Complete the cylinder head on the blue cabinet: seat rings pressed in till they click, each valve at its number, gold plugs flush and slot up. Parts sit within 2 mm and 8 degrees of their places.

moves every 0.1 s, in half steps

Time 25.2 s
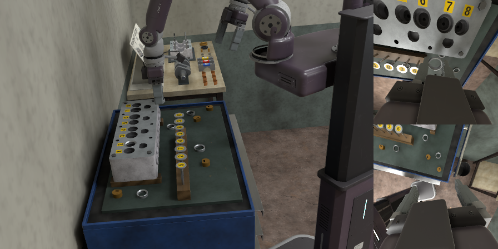C529 R525618606465592483456500590094e594516601 L465647562501600500496500600035e498529554

L402502502
L413508502
L430514501
L458518500
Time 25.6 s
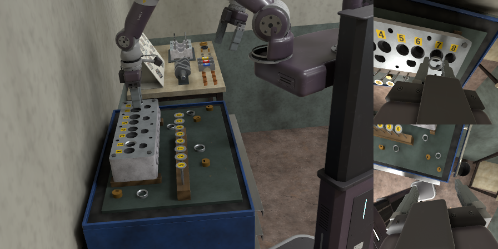C529 R525618606465592483456500590094e594516601 L446649563501600500496500600035e490538554

Re498504499 L484518499e476516502
L498510499
L504504499499500502500
hold
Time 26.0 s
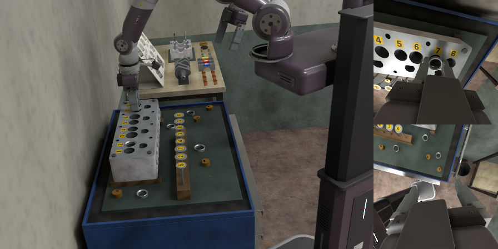C529 R525618606465592483456500590094e594516601 L443652563500600500496500600035e487540554

hold
hold
L503500499
L503502499
L502506501
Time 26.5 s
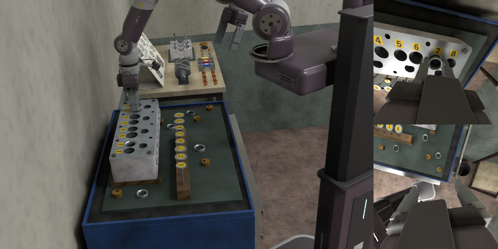C529 R525618606465592483456500590094e594516601 L443653563500600500496500600035e487541554

L502508501
L503508499
L504508499
hold
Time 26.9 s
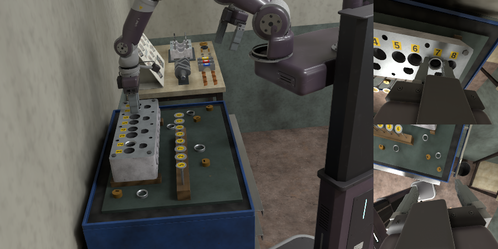C529 R525618606465592483456500590094e594516601 L443655563500600500496500600035e486542554

hold
hold
L503504499500500500510
L503504499500500500508
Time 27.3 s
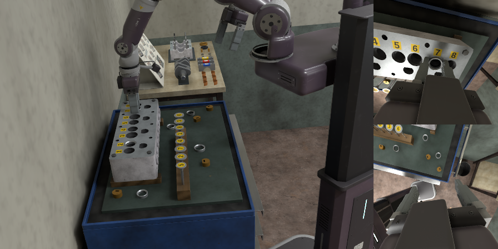C529 R526618606465592483456500590094e594516601 L443655563500600500496500600035e486542554

hold
hold
L503502497
L503490497
L505478498
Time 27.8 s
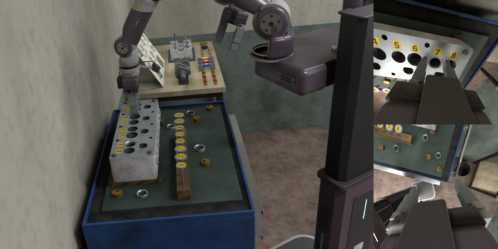C529 R525618606465592483456500590094e594516601 L443654563500600500496500600043e486542554

L504478499
L506486500500500500466
L504494499
L504500499
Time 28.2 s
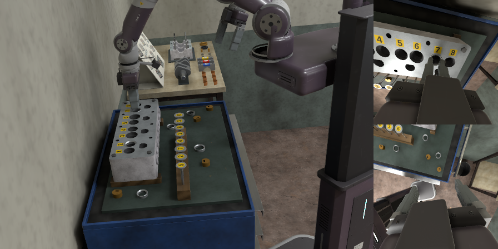C529 R525618606465592483456500590094e594516601 L444651563500600500496500600016e487540554

L503510499
L503518499
L503522499
L504522499
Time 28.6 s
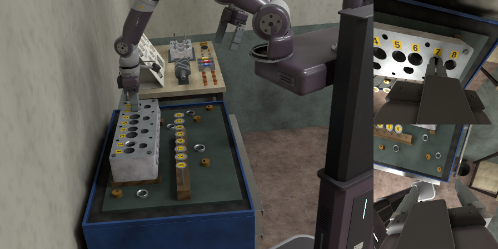C529 R525618606465592483456500590094e594516601 L443654563500600500496500600008e486542554

L504524499
L504530499
hold
hold
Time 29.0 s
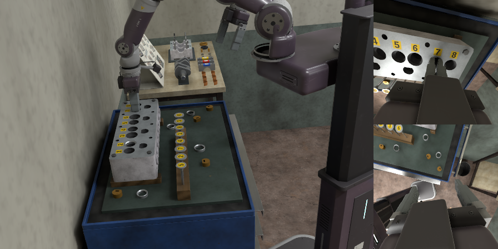C529 R526617606465592483456500590094e594516601 L444655563499600500496500600008e486543554

hold
R504500508501500498500 L503518497
R513498517501502498500 L505504498
R529496533501506496500 L508476501
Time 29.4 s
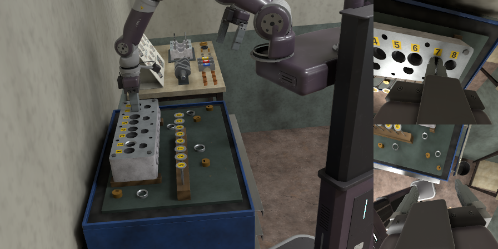C529 R527618607465592483456500590094e595516601 L443655563500600500496500600008e486542554

R546494545503508492500 L518446508
R561492555505508493500 L546438526
R569490562505508493500 L573454544499500502537
R569492564503510491500 L584484557
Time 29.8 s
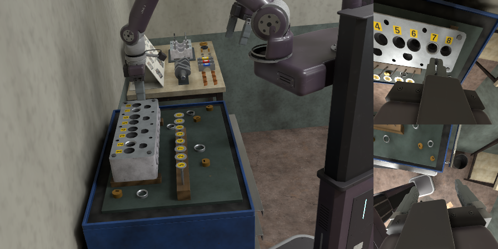C529 R536617617468594487461500592094e601513605 L449646566500600500496500600008e493532557

R564494565503510491500 L585510561
R556496559503510491500 L582530558
R549496553503508491500 L580540555503500499500
R538496538505506493500 L579546553
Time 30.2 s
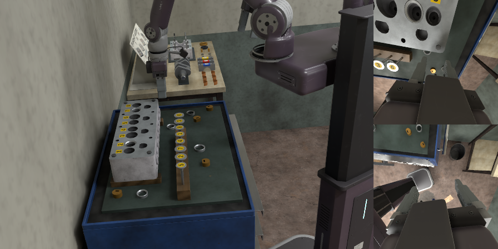C529 R549615631474596490468501595094e606511608 L468650580499600499496501600045e499531567

R528496522 L579550553
R518498510501502498500 L577556552
L572562548
L558566539
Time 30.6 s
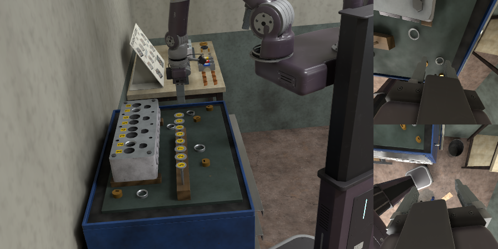C529 R553615635475597492470501595094e607511609 L482660590499600499496501600045e502538579

L543562530
L526548515
L513532506
L506514500
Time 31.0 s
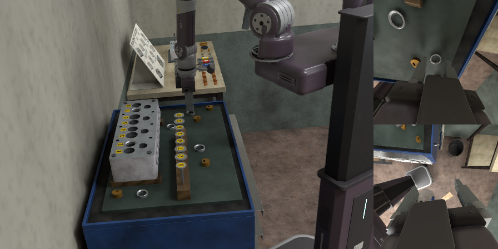C529 R553615635475597492470501595094e607511609 L489673595499600500496500600045e502547585

L504504499
hold
hold
hold
hold
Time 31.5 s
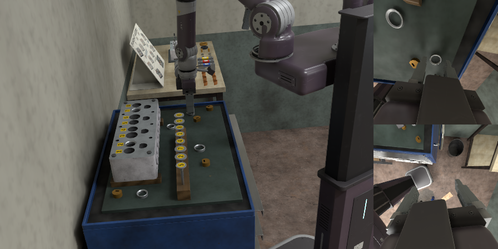C529 R553615635475597492470501595094e607511609 L490673595499600500496500600045e502547585

hold
hold
R503498497
hold
R503498497
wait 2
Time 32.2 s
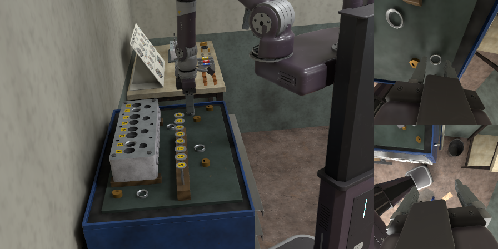C529 R553615634475597492470501595094e607511609 L490673595499600500496500600045e502547585

hold
L501506498501500498500
L501516498
L503520499
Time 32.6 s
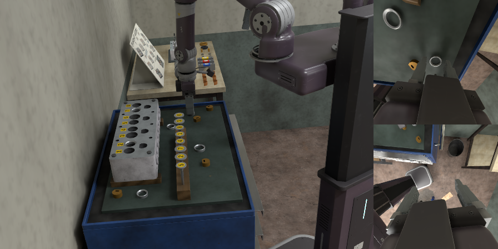C529 R553615634475597492470501595094e607511609 L490676595500600500496500600045e501549585

L503518499500502500500
L503512499
L503504499
hold
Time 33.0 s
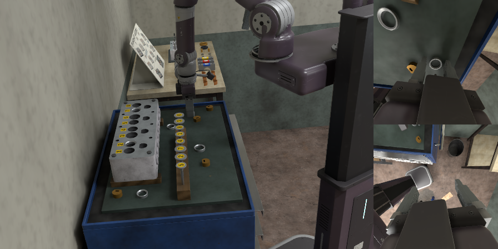C529 R553615634476597492470501595094e607511609 L489678595501600500497500600045e500552586

L503498499500500500460
L503498499500500500460
L503498499502500501460
L503498499502500501490
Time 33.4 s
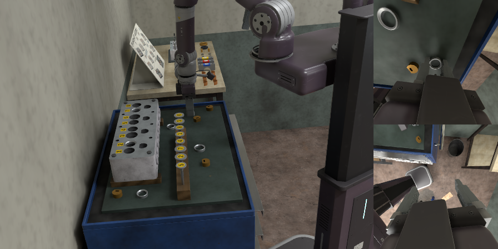C529 R553615634475597492470501595094e607511609 L490678595501600500497500600031e500552586

L503496499500500500490
L503486499500500500490
L499474497
L490452492
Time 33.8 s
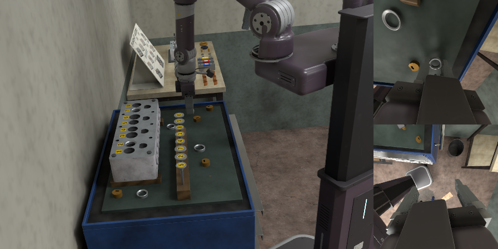C529 R553615634476597492470501595094e607511609 L489675594501600501497499600031e501550585

L477432486
L459420477
L445418470
L434424464
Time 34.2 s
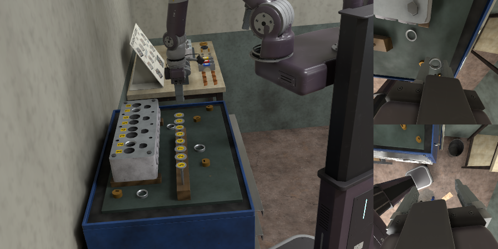C529 R553615634475597492470501595094e607511609 L479658590501600501496499600031e501537577

L426430462497500501500
L417442459
L412456455
L409474452
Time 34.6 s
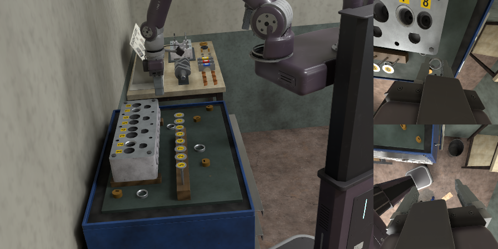C529 R553615634475597492470501595094e607511609 L461648581501600501497499600031e498532566

L407488451
L416502456
L428514462
L457520477
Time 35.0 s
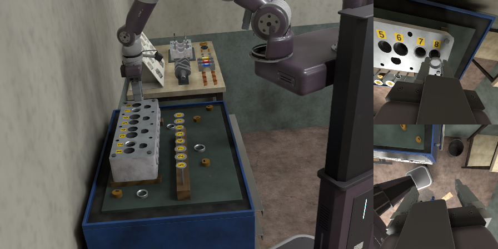C529 R553615634475597492470501595094e607511609 L446649574501600501497499600031e490539560

L482522490
hold
L503502499
hold
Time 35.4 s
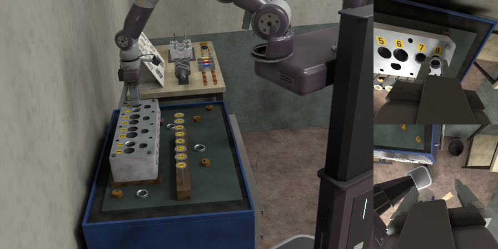C529 R553615634475597492470501595094e607511609 L443652572500600501497499600031e488542559

hold
hold
L502502501498498499500
L502504501
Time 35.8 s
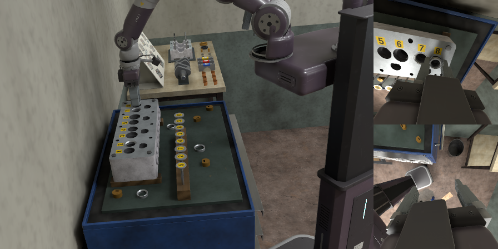C529 R553615634476597492470501595094e607511609 L443653572501600500496500600031e488542560

L504508501
L504508499
L503508499
L503508499
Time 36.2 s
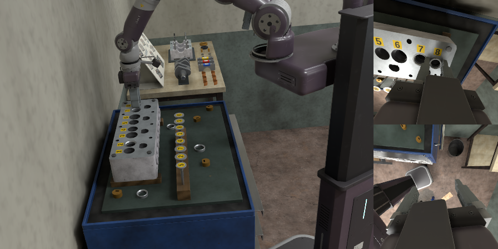C529 R553615634475597492470500595094e607511609 L443654572501600500496500600031e487544560

L503508499
hold
hold
L503504499499500502510
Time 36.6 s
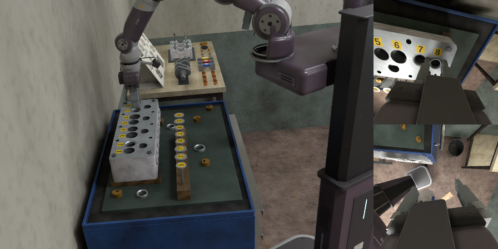C529 R553615634475597492470501595094e607511609 L443655572501600500496500600031e487544560

L503504499499500502507
hold
hold
L504496501
L504486501
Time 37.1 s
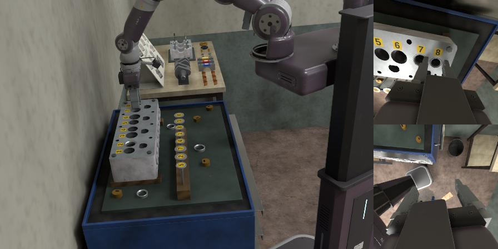C529 R553615634475597492470501595094e607511609 L443655572500600500496500600038e487544560

L503478499
L505482498
L505490498500500500462
L504496499
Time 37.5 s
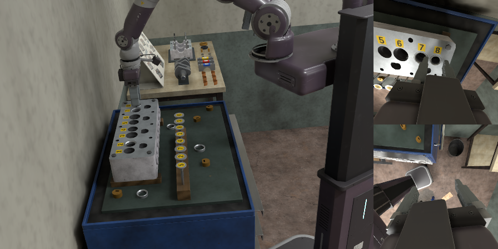C529 R553615634476597492470501595094e607511609 L443652572500600500496500600038e488542560

L503504499
L503516499
L503522499
L503522499
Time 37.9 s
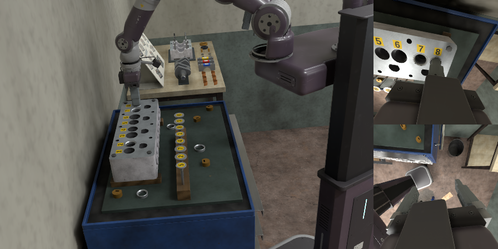C529 R553615634476597492470501595094e607511609 L443654572500600500496500600000e487544560

L504522499
L504528499
L504530499
hold
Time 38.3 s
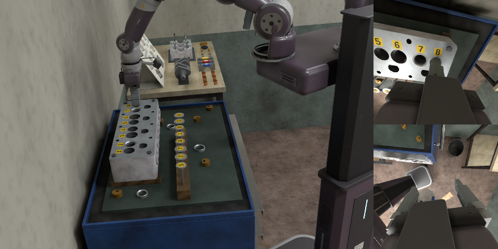C529 R554615634475597492470500595094e607511609 L443655572499600500496500600000e486545560

hold
L503518499
L504506499
L507480498
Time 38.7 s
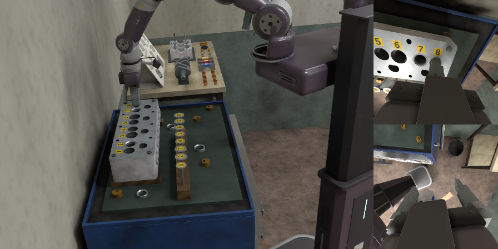C529 R553615634475597492470500595094e607511609 L443655572500600500496500600000e487545560

L515454499
L543442498501500504500
L577450497499500508540
L595474495501500511540
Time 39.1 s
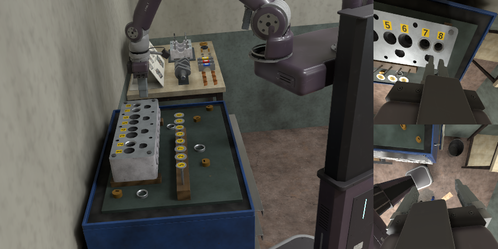C529 R553615634476597492470501595094e608511609 L453645572496600500496500600028e494533560

L599502496501500511532
L586536496500500506500
L568562498499500502500
L549580498
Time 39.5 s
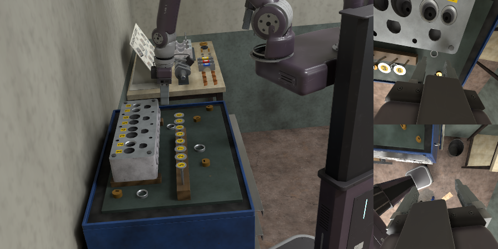C529 R553615634475597492470501595094e607511609 L469652571492600499496500600045e499530562

L532588498
L522582499
L515568499
L509546499
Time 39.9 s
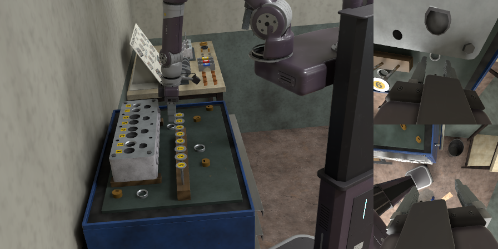C529 R553615634476597492470501595094e607511609 L474671571492600499496501600045e496545565

L505528498
L503512499
hold
hold
hold
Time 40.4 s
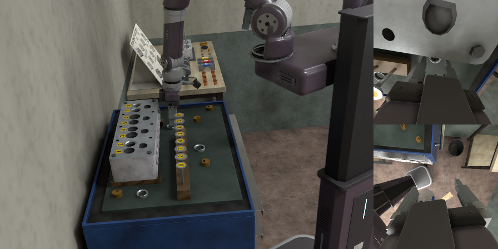C529 R553615634476597492470501595094e607511609 L474674571492600499496500600045e496549565

hold
L501506496501500503500
L499516496
L499518496
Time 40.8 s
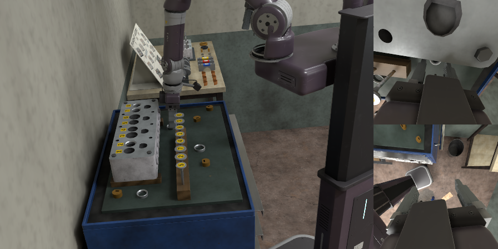C529 R553615634475597492470501595094e607511609 L473676571491600500496500600045e496551564

L501516498
L502510501
L504504499
hold
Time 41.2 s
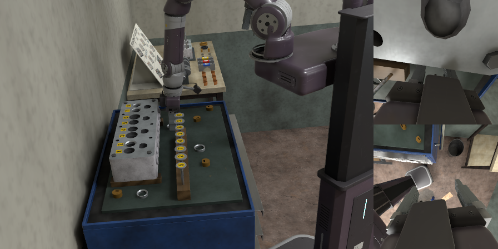C529 R553615634476597492470501595094e607511609 L473678571491600500496500600045e496553564

hold
hold
L503498499499500502460
L503498499499500502460
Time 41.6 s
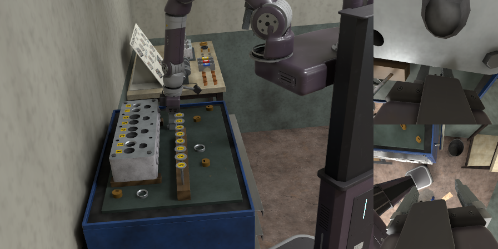C529 R553615634476597492470501595094e607511609 L473678570491600500496500600031e497553564

L503498499500500500469
hold
L502492501
L502482501
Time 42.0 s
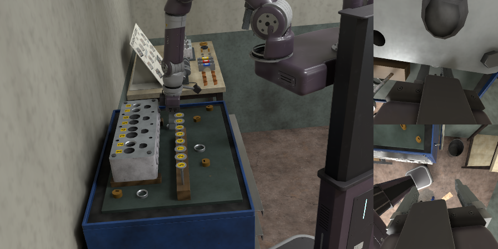C529 R553615634476597492470501595094e607511609 L473677571491600500496500600030e496553564

L503462499
L501436496
L500416494
L497400490
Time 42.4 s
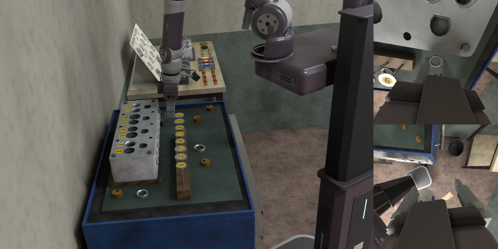C529 R553615634476597492470501595094e607511609 L472663570490600500496500600030e498541563

Re500502500 L488400479e503410480
L473410463
L456436444
L440466428
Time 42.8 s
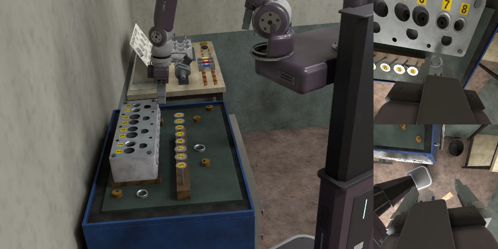C529 R553615634476597492470501595094e607511609 L467648563491600500496500600030e498526556

L431486419
L429496416
L434504422
L443512432
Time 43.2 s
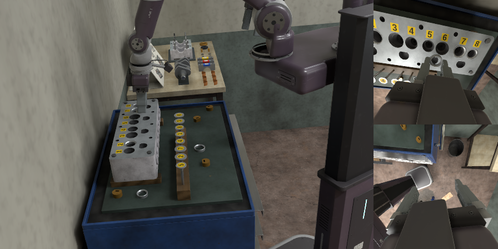C529 R553615634475597492470501595094e607511609 L450647545491600501496499600030e493529544

L462520451
L482524473
L497520490
hold
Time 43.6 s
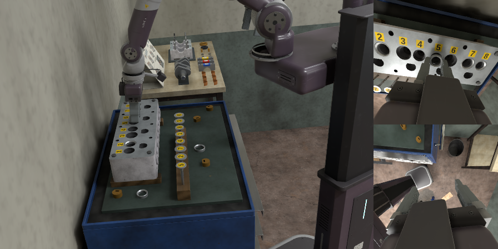C529 R553615634475597492470501595094e607511609 L446651540491600500496500600030e489535540

hold
hold
L503498499
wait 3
L502500501
